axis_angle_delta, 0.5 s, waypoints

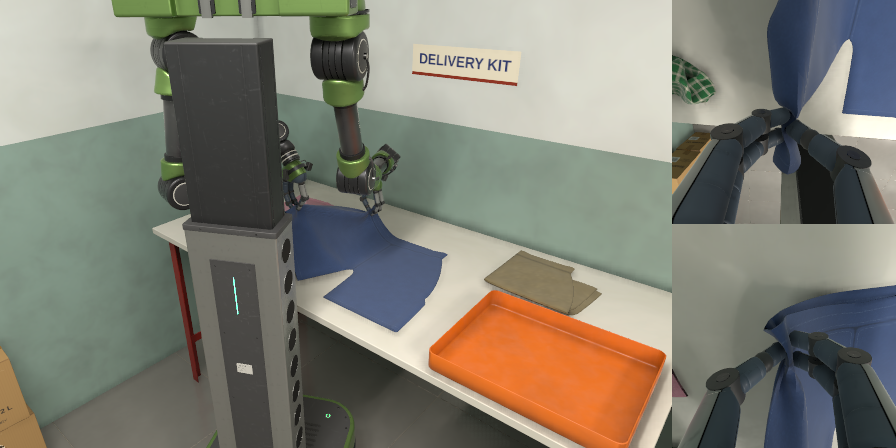R 574 -204 904, 0 0 -100, -47 -88 0, 1, tips 0 -6 146, 12 13 146, -12 13 147. L 257 -20 1040, 0 0 -100, -46 -89 0, 0, tips 0 10 144, 12 -3 146, -12 -4 147. Base. Camera -1191 -550 1704, 87 24 -43, 25 -97 -2

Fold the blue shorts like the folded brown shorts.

right position: -0.3 -0.5 0.6; rotation: 0.74 -0.65 -0.16 0.4; gripper: 0.0; thumb: 0.0 2.7 -1.8; index: 0.0 -2.1 -1.0; middle: 0.0 -2.3 -1.1
left position: -1.1 -2.1 1.4; rotation: 0.38 0.92 0.10 0.2; thumb: 0.0 -2.4 -1.3; index: 0.0 1.9 -1.0; middle: 0.0 2.0 -1.1
base: 0.0 0.0 0.0
